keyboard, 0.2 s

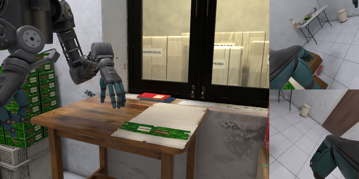R -280 203 502, 7 100 3, -32 6 -94, 0, tips 24 45 83, 17 48 125, 6 43 75, -10 40 67. L -98 225 845, -2 100 -9, -52 7 85, 96, tips 15 12 123, 21 -106 124, 4 -106 125, -13 -107 122. Camera 383, 0 20 98, 100 0 0

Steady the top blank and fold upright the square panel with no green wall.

R> thumb -1 1 -1 L> x14 thumb 47 -47 -11 index 3 -20 -12 middle 0 -17 -4 ring -1 -11 -4
